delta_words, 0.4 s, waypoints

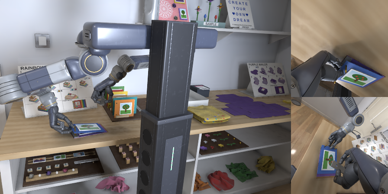R -192 410 1132, 0 100 0, -100 0 -8, 9, tips 18 30 107, 18 62 109, 6 44 65, -10 42 58, -22 41 53. L -331 524 1079, 90 44 5, 42 -87 27, 0, tips 14 -41 124, 24 -52 126, 5 -56 126, -10 -43 56, -22 -41 51. Base. Camera 556, 2 30 95, 100 -6 0

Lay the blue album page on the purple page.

R left 78 down 26 near 52 tipaway 2 ccw 17 close 9t499502498i501496498m500500500r501499501l500500500 L left 11 up 1 near 6 open 7t500505500i500495500m500495500r500500500l501501501 B500500500
